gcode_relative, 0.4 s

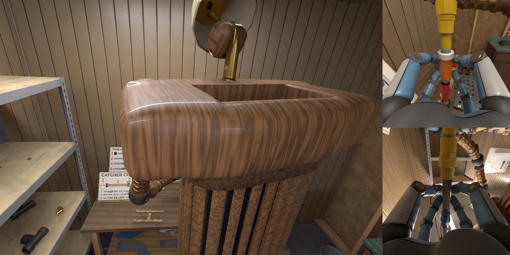R 592 -256 496, -3 100 0, -73 -3 69, 27, tips 0 -23 178, 24 2 178, 2 23 178, -22 -2 178. L 590 -250 298, 8 -100 0, -71 -5 71, 45, tips 0 32 178, 33 -1 178, 0 -33 178, -31 0 179. Base. Camera -453 298 1127, 86 -33 -39, -33 -94 5

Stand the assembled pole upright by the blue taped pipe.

T1 G91 G1 X0.2 Y-0.4 Z-3.9 A0.0 B0.0 C0.0 S12.4
T2 G91 G1 X0.0 Y0.0 Z-3.6 A0.0 B0.0 C0.0 S30.6
T2 M100 (index) 0.1 1.2 0.2
T2 M100 (ring) 0.1 -1.4 -0.8
